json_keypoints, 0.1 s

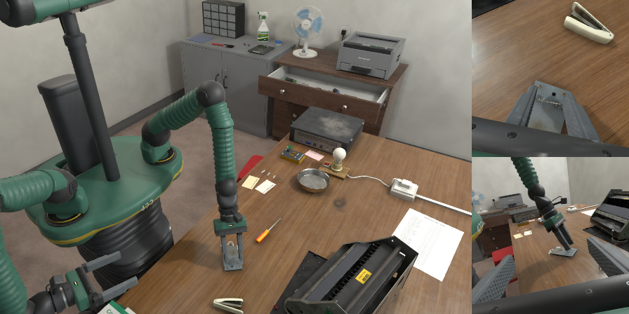R 343 -202 956, 24 96 -12, 97 -24 7, 110. L 490 118 795, 33 -29 -90, -64 -76 1, 41. Base. Camera 975 -482 1785, -50 64 -58, 79 61 -1
{"right": {"points": [313.5, -317.6, 970.3, 279.7, -186.8, 951.2, 405.7, -217.6, 959.8]}, "left": {"points": [449.9, 152.5, 903.3, 469.9, 94.8, 795.6, 509.5, 141.8, 795.3]}, "base": [0.0, 0.0, 0.000]}

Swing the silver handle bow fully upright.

{"right": {"points": [313.6, -317.4, 970.5, 279.8, -186.6, 951.1, 405.8, -217.3, 960.0]}, "left": {"points": [468.5, 135.4, 910.1, 474.6, 90.8, 794.8, 513.8, 137.2, 794.9]}}
